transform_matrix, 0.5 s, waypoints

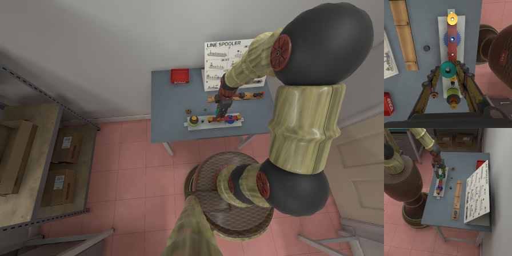R 431 12 113, 1 0 -100, -100 -5 -1, 41. Camera 31 189 904, 36 -2 -93, -4 -100 0
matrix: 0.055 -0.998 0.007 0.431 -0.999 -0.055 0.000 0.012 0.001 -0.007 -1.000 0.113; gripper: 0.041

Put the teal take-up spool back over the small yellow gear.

matrix: 0.055 -0.998 0.001 0.415 -0.998 -0.055 -0.001 0.010 0.001 -0.001 -1.000 0.103; gripper: 0.032
